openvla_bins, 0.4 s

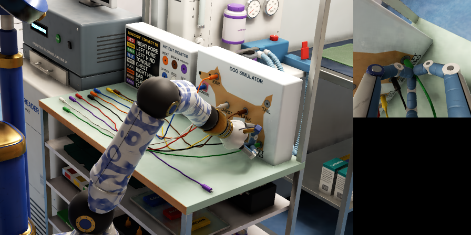R 232 88 1794, 62 36 70, -49 87 -1, 4, tips 0 -6 129, 11 5 132, -11 5 132. Base. Camera 842, 5 -91 -40

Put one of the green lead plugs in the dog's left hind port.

127 129 128 129 129 130 6 128 127 131 125 127 129 130 127 128 128 128 128
